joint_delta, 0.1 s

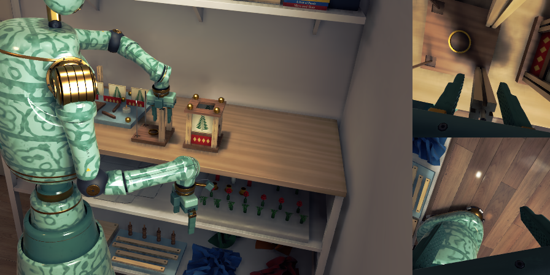R joints 6 -1 11 100 136 123 126, 371 -297 721, 0 0 -100, 0 -100 0, 110. L joints 86 29 -98 103 102 -101 159, 460 128 900, 9 11 -99, 78 -62 0, 50. Torso joints 347. Base. Camera -112 -1284 1625, 43 77 -47, 89 -46 6

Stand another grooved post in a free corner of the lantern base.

L507500501502508496502500 B500500500
